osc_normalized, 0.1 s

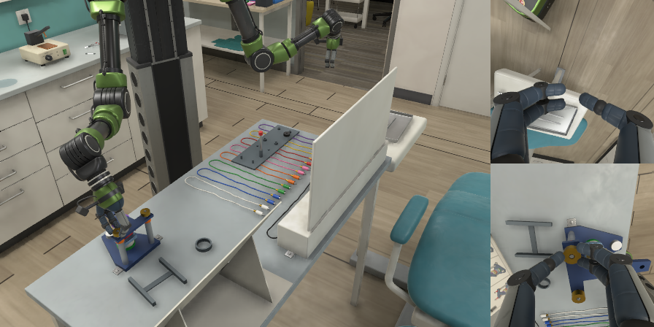R 612 -471 137, -1 1 -100, -95 -32 1, 17, tips 0 -20 145, 12 15 146, -12 14 146. L 163 709 181, 0 0 -100, -60 80 0, 17, tips 0 18 130, 12 -17 131, -12 -16 130. Base. Camera 1532 -635 909, -71 44 -55, 55 84 -3

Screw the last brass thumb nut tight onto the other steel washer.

[0.000, 0.000, 0.000, 0.008, -0.002, -0.267, 0.97, 0.000, -0.029, 0.024, 0.000, 0.016, 0.012, 0.000, 0.018, 0.013, 0.000, 0.000, 0.000, 0.000, 0.000, 0.000, 0.73, 0.000, 0.000, 0.000, 0.000, 0.000, 0.000, 0.000, 0.000, 0.000, 0.000, 0.000, 0.000]
